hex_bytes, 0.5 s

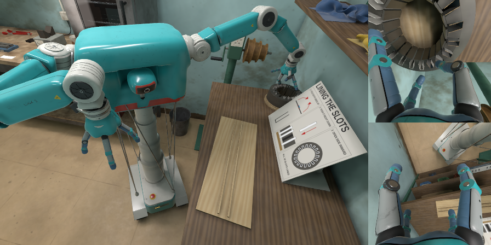R -197 421 322, 0 100 0, 95 0 31, 126, tips 0 -73 123, 72 0 123, 0 72 123, -72 0 123. L 633 586 965, 15 97 18, -87 22 -45, 34, tips 0 24 123, 96 0 108, 0 -23 123, -96 0 108. Base. Camera 1605, 2 71 71, 100 -3 0

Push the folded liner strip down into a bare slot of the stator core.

8008008008008008000008008008008008008008008008008008008008AA8588BF8758897E7BCD8007EF7FE800800800800800800800800800800800800
